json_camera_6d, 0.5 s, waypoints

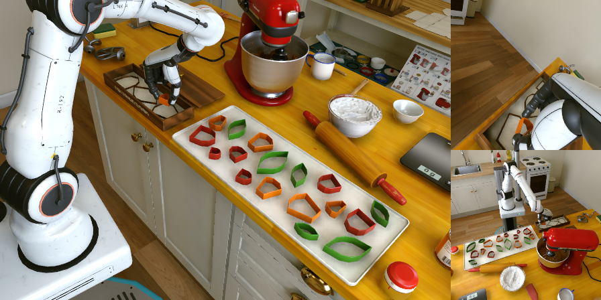R -192 -166 1169, -6 75 66, -86 -37 35, 20, tips 21 37 177, 21 93 178, 9 63 91, -14 60 82, -31 59 74. Base. Camera 1649, 6 -74 -67
{"arm": {"position": [-0.192, -0.166, 1.169], "rotation": [-0.506, 0.552, -0.663, -0.861, -0.372, 0.347], "gripper": 0.020, "thumb": [0.021, 0.037, 0.177], "index": [0.021, 0.093, 0.178], "middle": [0.009, 0.063, 0.091], "ring": [-0.014, 0.060, 0.082], "little": [-0.031, 0.059, 0.074]}, "base": [0.000, 0.000, 0.000]}

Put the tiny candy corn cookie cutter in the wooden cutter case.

{"arm": {"position": [-0.192, -0.160, 1.171], "rotation": [-0.498, 0.557, -0.664, -0.864, -0.381, 0.329], "gripper": 0.005, "thumb": [0.022, 0.043, 0.176], "index": [0.022, 0.087, 0.177], "middle": [0.009, 0.063, 0.092], "ring": [-0.015, 0.060, 0.082], "little": [-0.030, 0.058, 0.075]}, "base": [0.000, 0.000, 0.000]}
